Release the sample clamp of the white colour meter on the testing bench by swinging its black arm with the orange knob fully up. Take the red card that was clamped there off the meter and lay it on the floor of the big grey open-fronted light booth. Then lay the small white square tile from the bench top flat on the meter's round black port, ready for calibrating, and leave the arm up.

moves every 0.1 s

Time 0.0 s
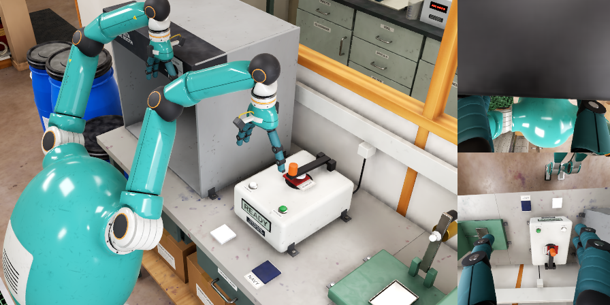C537 R521687508500600500438500578126t500425646i512574647m488574647e461665530 L453682587499600500562501422126t500575645i512426647m488426647e393660613

hold
hold
R501500498499501500500
R502501496498502500500
R504502493496503499500
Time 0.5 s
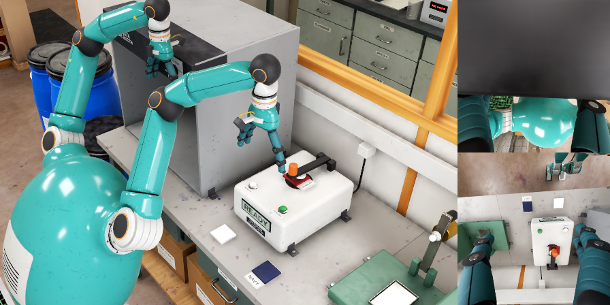C537 R522687506500600498439502579126t500425646i512574647m488574647e461665530 L453682587499600500562501422126t500575645i512426647m488426647e393660613

R506503490494505499500
R507503487492506499500
R508503485491507498500e511511507
R508503482489509498500
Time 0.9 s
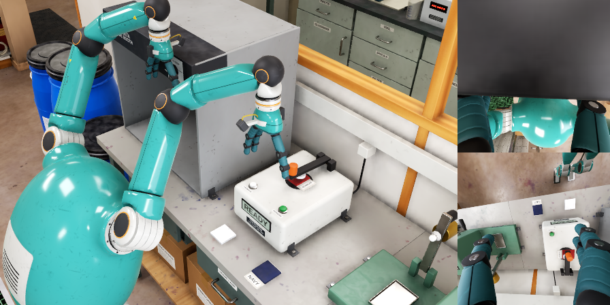C537 R525688500502599486447513584126t500425646i512574647m488574647e465668532 L453682587499600500562501422126t500575645i512426647m488426647e393660613

R508503480487510498500
R508501477485511498500e515516509
R507499475483511497500e517519510
R507497474480512497500e517522510
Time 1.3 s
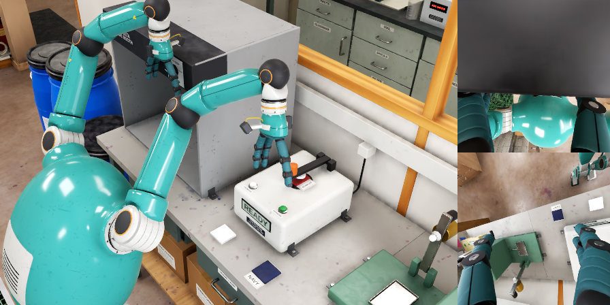C537 R528688489501593464462534586126t500425646i512574647m488574647e471675536 L453682587499600500562501422126t500575645i512426647m488426647e393660613

R505495475479512497500e518524510
R503491475477513497500e519527510
R501487476475513496500e520527509
R500483479473513496500e520533509
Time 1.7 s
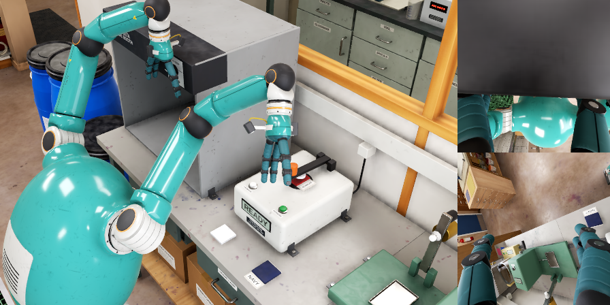C537 R529685479497578438478560577126t500425646i512574647m488574647e479686540 L453682587499600501562501422126t500575645i512426647m488426647e393660613

R498479483471513496500e520535508
R496476488469512497500e520539507
R495471496467512497500e517540506
R494469505465511497500e519543504
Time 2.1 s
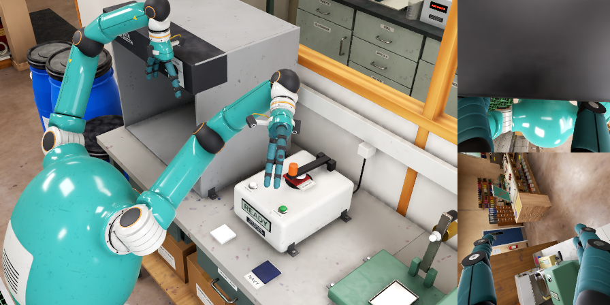C537 R527671474485539409496592540126t500425646i512574647m488574647e487701543 L453682587499600500562501422126t500575645i512426647m488426647e393660613

R493467514464510498500e517545502
R494469525462510498500e516548500
R494470537461509498500e513550498
R494474548460509499500e513552494
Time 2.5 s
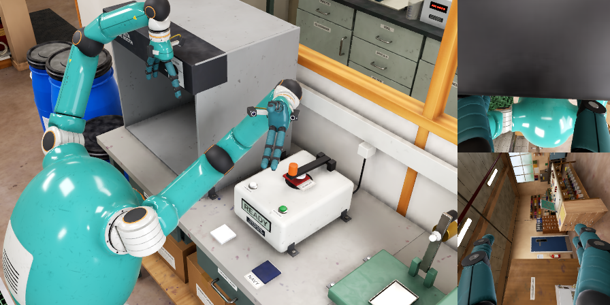C537 R524658483474493404501600493126t500425646i512574647m488574647e494721543 L453682587499600500562501422126t500575645i512426647m488426647e393660613

R488479553460513499500e515552488
R472487542463526494500e524546476
R453495517474538485500e535529464
R444499497484543478500e539509456
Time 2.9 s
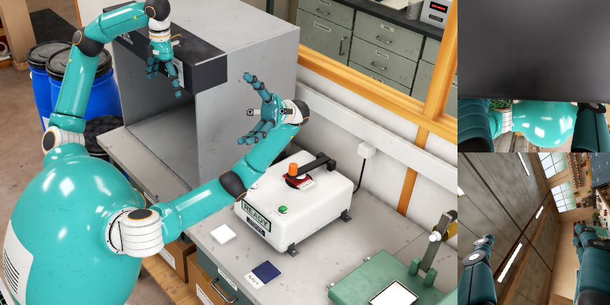C537 R508651500434455439496582444126t500425646i512574647m488574647e503739534 L453682587499600500562501422126t500575645i512426647m488426647e393660613

R444503494487542474500e538498453
R448506502485539472500
R456510511482535473500
R463513517479534475500
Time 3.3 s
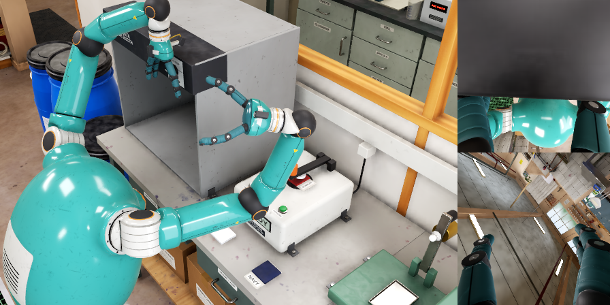C537 R487654504402480493491569429126t500425646i512574647m488574647e518737514 L453682587499600500562501422126t500575645i512426647m488426647e393660613

R471518521478534477500
R479524523477534478500
R488528527477535479500
R495532536479537478500
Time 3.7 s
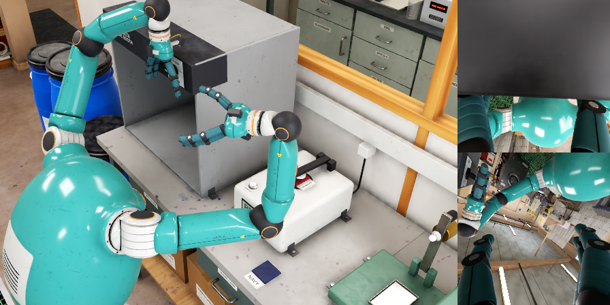C537 R480666517412517544469549419126t500425646i512574647m488574647e526732491 L453682587499600500562501422126t500575645i512426647m488426647e393660613

R501536548485536475500e504477453
R506537556492531470500e501476462
R511538555498524467500e499477473
R517538549500518466500e497478479
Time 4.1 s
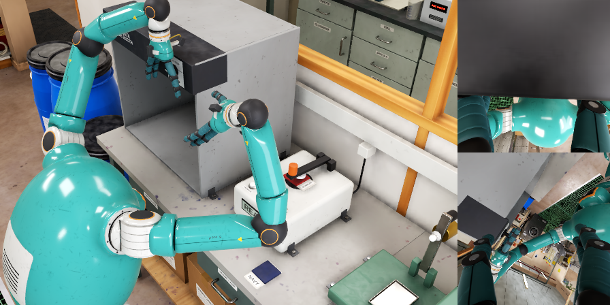C537 R484683541452552570459558429126t500425646i512574647m488574647e527723476 L453682587499600500562501422126t500575645i512426647m488426647e393660613

R523538541500514465500e496479480
R527537532499511464500e496482481
R531538525498508464500e496486482
R533534518496505465500e495485481
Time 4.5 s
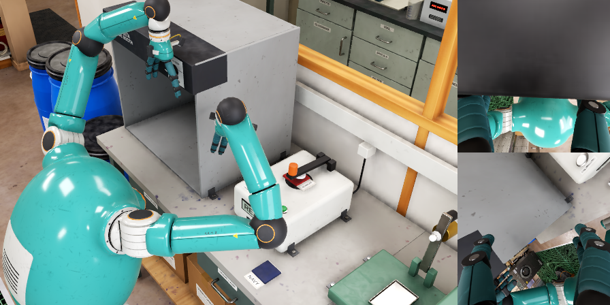C537 R498700555494568573483572432126t500425646i512574647m488574647e525716468 L453682587499600500562501422126t500575645i512426647m488426647e393660613

R534532512495503466500e494485481
R533529506494502467500e494487482
R532528501492500469500e494488483
R530524497491499471500e494489483
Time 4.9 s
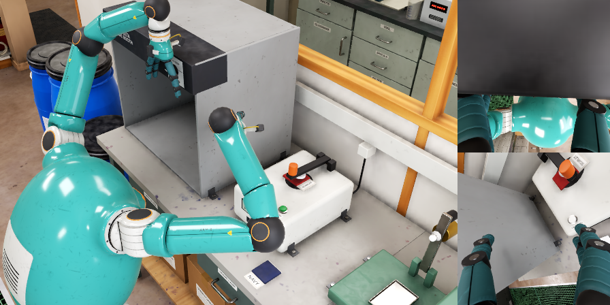C537 R511711557525570567511567426126t500425646i512574647m488574647e523710460 L453682587499600500562501422126t500575645i512426647m488426647e393660613

R528524494491498473500e493492483
R526521492491497475500e493493484
R523520490490496477500e494496486
R521516490490496479500e494495487
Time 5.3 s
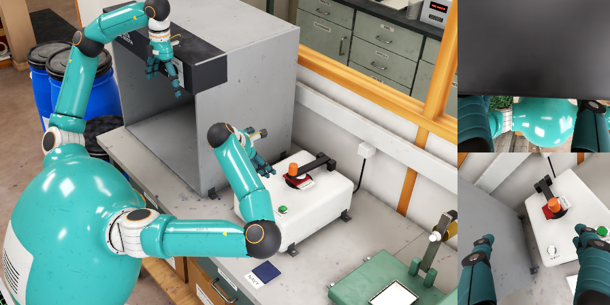C537 R524721553550564558538544419126t500425646i512574647m488574647e520708453 L453682587499600500562501422126t500575645i512426647m488426647e393660613

R518515490490496481500e494495488
R516513491491495483500e493494488
R514512493491495485500e495496491
R512508494492495486500e496497492
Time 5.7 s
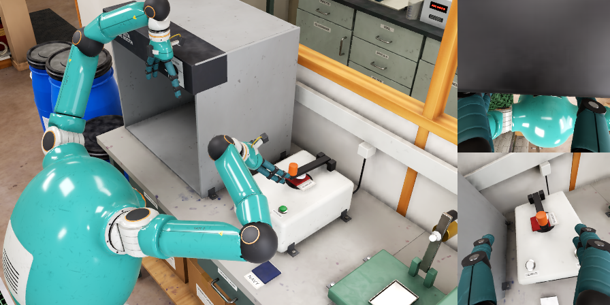C537 R531726550561558555551525417126t500425646i512574647m488574647e517706448 L453682587499600501562501422126t500575645i512426647m488426647e393660613

R510508495493495488500e496498493
R509506496494495490500e496499494
R508505497495496491500e497499494
R506503498496496492500
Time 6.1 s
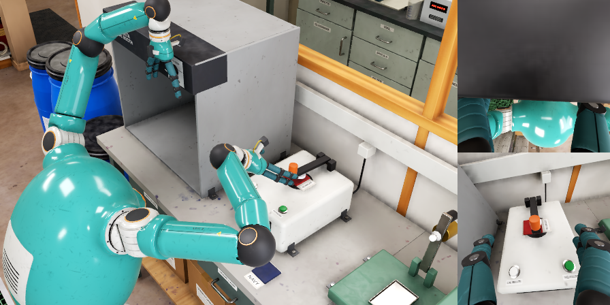C537 R535729549566552554560506420126t500425646i512574647m488574647e516705445 L453682587499600500562501422126t500575645i512426647m488426647e393660613

R505502499497497494500
R503504499497498496500
R502501500498499497500
R501500500
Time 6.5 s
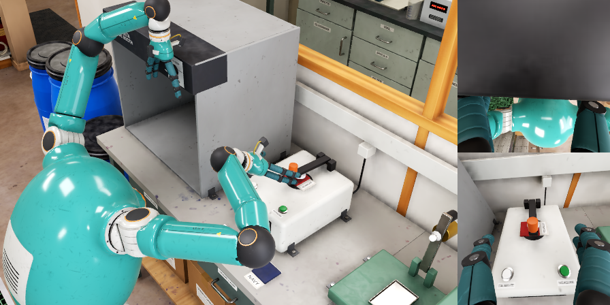C537 R536729548568550554562500422126t500425646i512574647m488574647e516705444 L453682587499600500562501422126t500575645i512426647m488426647e393660613

hold
hold
R503503502t500507500i500494500m500493500
R506506504t500512500i500488500m500488500
R507507505t500511500i500489500m500489500
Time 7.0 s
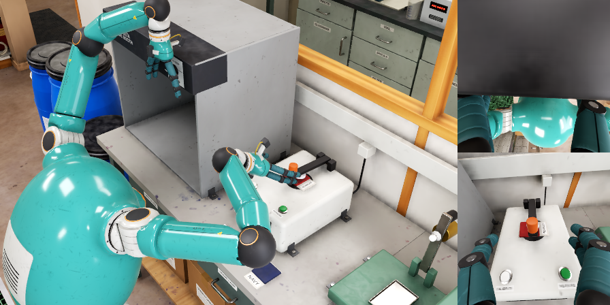C537 R538731549568550554562500422113t500434646i512565647m488564647e516706445 L453682587499600500562501422126t500575645i512426647m488426647e393660613

R507507506500499500500t500509499i500490499m500490499
R507507507t500507500i500489500m500489500
R508508507t500506500i500489500m500489500
R508508506t500506500i500488500m500488500
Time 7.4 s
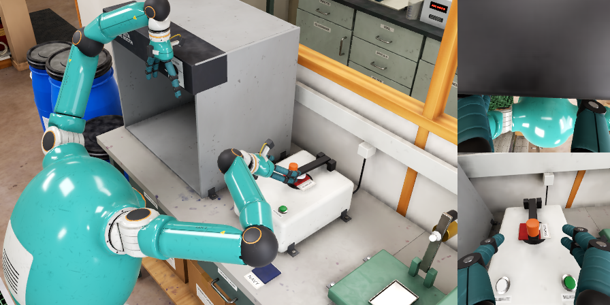C537 R541734552567550554563500422092t500443646i512552647m488552647e518708447 L453682587499600500562501422126t500575645i512426647m488426647e393660613

R507507506t500506500i500489500m500489500
R507507506t500507500i500489500m500489500e502500505
R508507506t500508500i500488500m500488500
R508507506t500509500i500488500m500488500
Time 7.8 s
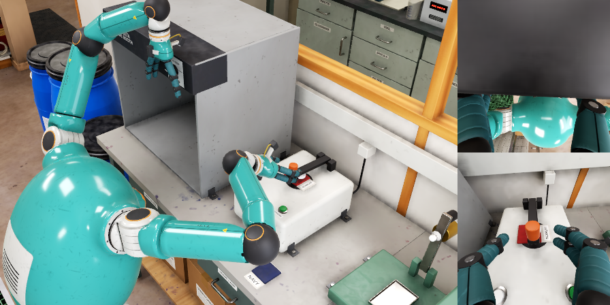C537 R544737555567550554563500422070t500451646i512538647m488538647e519708449 L453682587499600501562501422126t500575645i512426647m488426647e393660613

R507508506t500509500i500488500m500488500
R508508507t500509500i500488500m500488500
R507507507t500509500i500488500m500488500
R507507506t500512500i500489500m500489500
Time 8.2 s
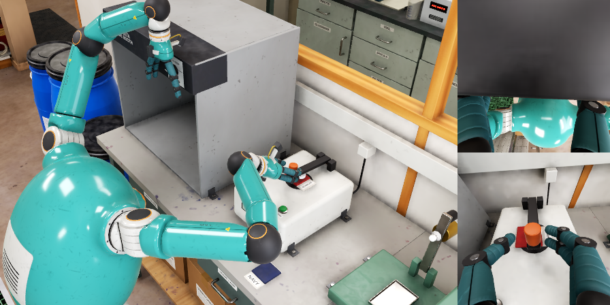C537 R548740558567550554563500422045t500462646i512524647m488524647e520711452 L453682587499600500562501422126t500575645i512426647m488426647e393660613

R506506505t500512500i500494500m500494500
Rt500512500i500496500m500496500
Rt500510500i500499500m500499500
Rt500506498i500493498m500493498
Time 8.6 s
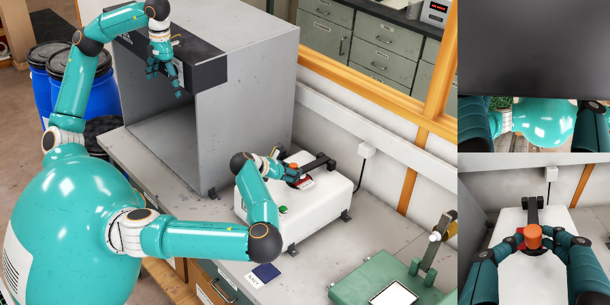C537 R549741559567550554563500422028t500475646i512520647m488520647e521711453 L453682587499600500562501422126t500575645i512426647m488426647e393660613

R500500500t500514493i500485494m500484494
Rt500517492i500483493m500482493
Rt500518492m500483493
Rt500523489i500481492m500479491
Rt500525488i500480491m500478490
R499498500t500528487i500476490m500474489
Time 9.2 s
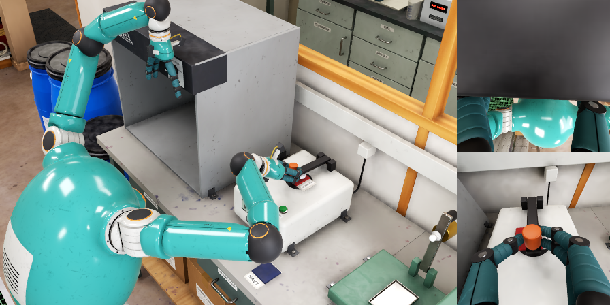C537 R549742559567550554563500422021t500478644i512515645m488517646e521712453 L453682587499600500562501422126t500575645i512426647m488426647e393660613

R500491502
R503482504501499499500
R508471508502499498500i500477490
R513463512503500497500t500527488m500476490
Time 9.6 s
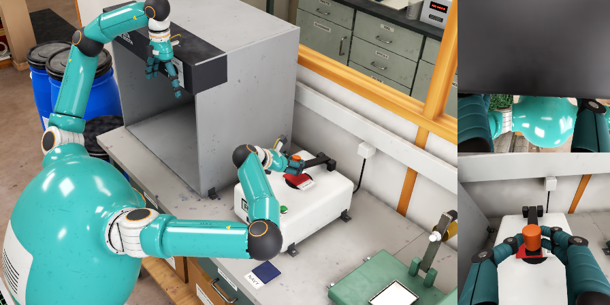C537 R552733561568549555563500422020t500478644i512515646m488517646e521710454 L453682586499600501562501422126t500575645i512426647m488426647e393660613

R517462516503500497500t500525489i500478490
R520463518503499496500t500524490i500479490m500477491
R523466520503499496500t500521491m500479491e503493518
R525469521503500496500t500519492i500480491m500482493e504494521
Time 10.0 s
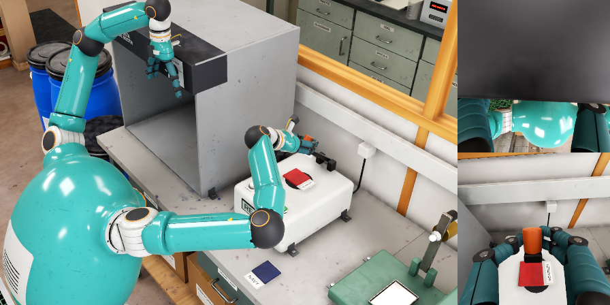C537 R560721568569545556563500422017t500480643i512515646m488513645e522708461 L453682587499600501562501422126t500575645i512426647m488426647e393660613

R527471523503500496500t500516494i500482493m500487495e504494524
R528475524503500496500t500512495i500485493m500493497
R527479524504500496500t500507498i500488495m500499500
R525481521504500496500t500502499i500490496m500505502
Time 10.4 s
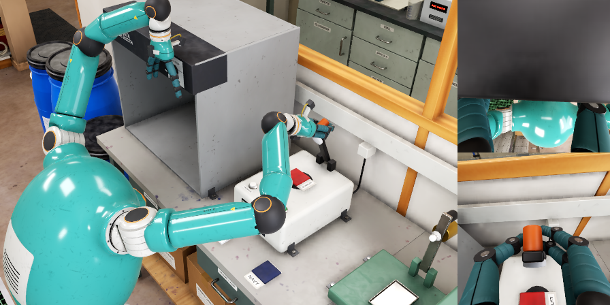C537 R574713579571540557562500422012t500482643i512516647m488507643e524707472 L453682587499600501562501422126t500575645i512426647m488426647e393660613

R519484517503499496500t500499501i500492497m500509503
R514488513502499496500t500497501i500493497m500504501
R514497510t500502500i500497500m500496499
R515504512501500499500t500500501i500509502m500504500
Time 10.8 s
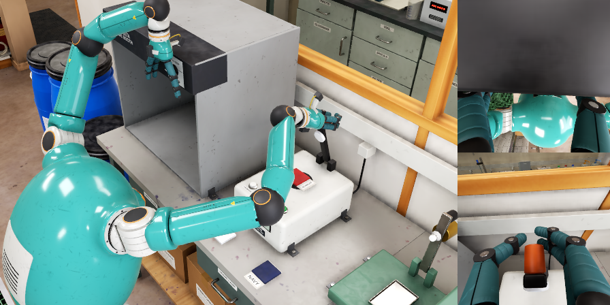C537 R581709585572537559563500422013t500480644i512510645m488511645e524708479 L452682587499600501562501422126t500575645i512426647m488426647e393660613

R516506512501500499500t500501501m500506501
R514505511501500498500
R512503509i500503501
R510503508501500499500
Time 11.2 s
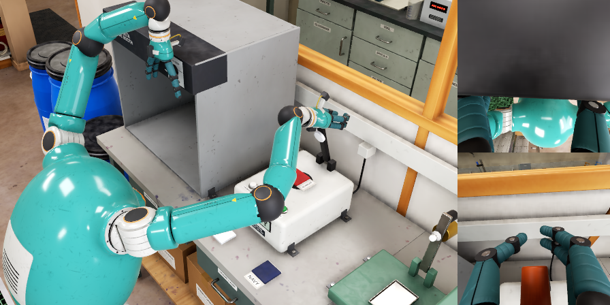C537 R586711589573535559563500423020t500481645i512518646m488518646e524710484 L453682587499600500562501422126t500575645i512426647m488426647e393660613

R506501504
R502500502
R500499500
hold
Rt500495500i500505500m500505500
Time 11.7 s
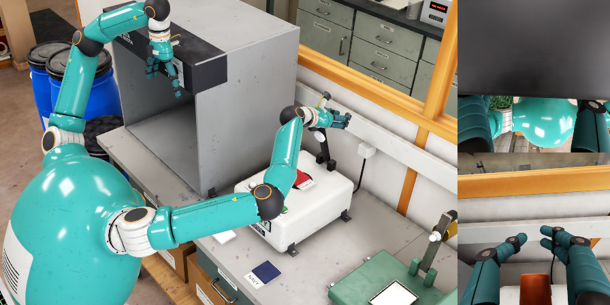C537 R588712591573534559563500423020t500481645i512518647m488518646e524710486 L453682587499600500562501422126t500575645i512426647m488426647e393660613

Rt500488500i500512500m500512500
hold
Rm500508500
hold
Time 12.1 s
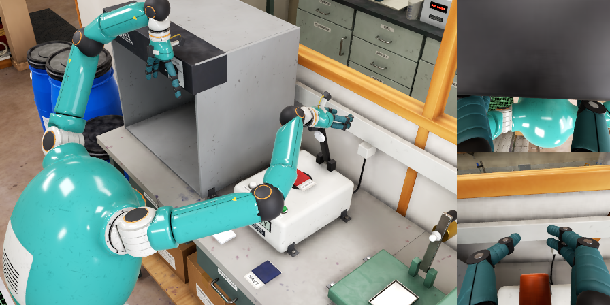C537 R588712591573534559563500422044t500469645i512530647m488530647e524710486 L453682587499600500562501422126t500575645i512426647m488426647e393660613

hold
hold
R496498497
R492496494
R490495492
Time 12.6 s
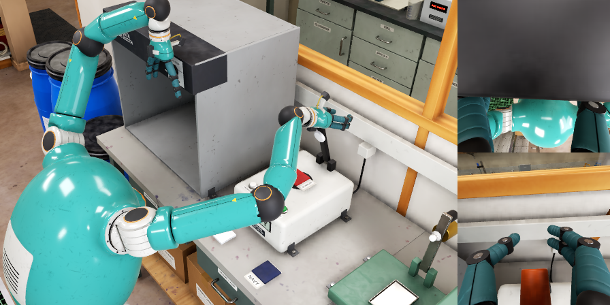C537 R587711590573534559563500422044t500469645i512530647m488530647e524710484 L453682587499600500562501422126t500575645i512426647m488426647e393660613

R489496491
R488497490
R487498490499500501500
R485500488498500502500e498492486
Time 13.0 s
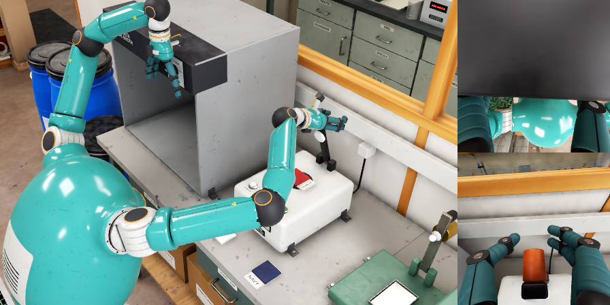C537 R581710585573534559563500422044t500469645i512530647m488530647e524709479 L453682587499600500562501422126t500575645i512426647m488426647e393660613

R482501486498500503500
R484502487
R487503490499500502500
R493502495
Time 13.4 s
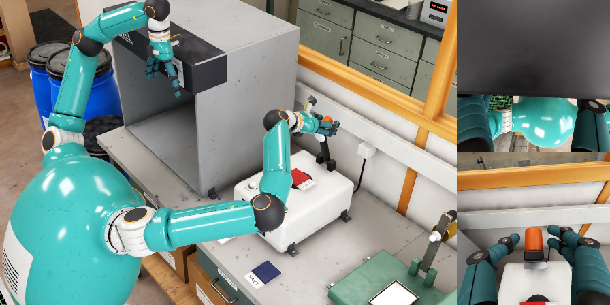C537 R574711580572538559563500422044t500469645i512530647m488530647e524707473 L453682587499600500562501422126t500575645i512426647m488426647e393660613

hold
hold
R500500500
Rt500504500i500495500m500496500
R499499499t500511500i500488500m500488500
